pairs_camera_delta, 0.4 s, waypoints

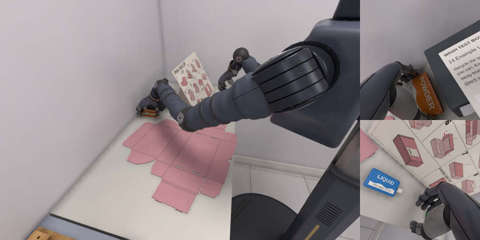R 279 -162 993, 42 67 61, -83 2 56, 31, tips 15 24 124, 21 70 125, 4 70 125, -12 71 122, -28 72 109. L -177 -46 1018, 5 73 68, 96 15 -23, 86, tips 15 4 124, 21 -96 125, 4 -97 125, -13 -97 122, -28 -92 108. Base. Camera 543, -4 -83 -56

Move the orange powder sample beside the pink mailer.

R: position x=+0 y=+0 z=+0 thumb thumb_x=+0 thumb_y=+0 thumb_z=+0 index index_x=+0 index_y=+0 index_z=+0 middle middle_x=+0 middle_y=+0 middle_z=+0 ring ring_x=+0 ring_y=+0 ring_z=+0 little little_x=+0 little_y=+0 little_z=+0 | L: position x=+0 y=-4 z=-6 rotation rx=+0.0 ry=+0.1 rz=-0.1 grip=-15 thumb thumb_x=+0 thumb_y=-21 thumb_z=+2 index index_x=+0 index_y=+10 index_z=+1 middle middle_x=+0 middle_y=+5 middle_z=+0 ring ring_x=+0 ring_y=+3 ring_z=+0 little little_x=+0 little_y=+0 little_z=+0 | base forward=+0 left=+0 turn_left=+0.0
